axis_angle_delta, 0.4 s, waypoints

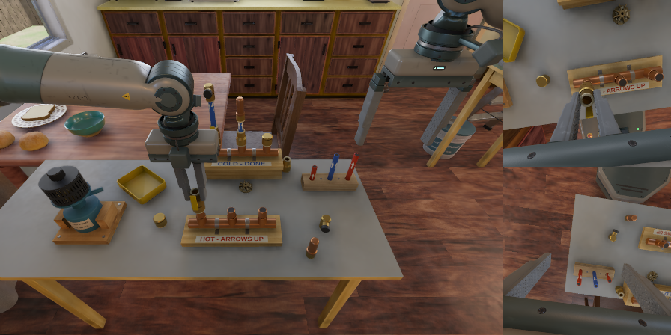R 549 -293 285, 0 0 -100, 0 100 0, 128. L 515 129 150, 0 0 -100, -1 -100 0, 24. Base. Head 0 43. Camera 138 -1 588, 73 0 -69, 0 -100 0

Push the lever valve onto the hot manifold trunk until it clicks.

left position: 0.0 0.0 -3.0; gripper: 0.0
base: 0.0 0.0 0.0
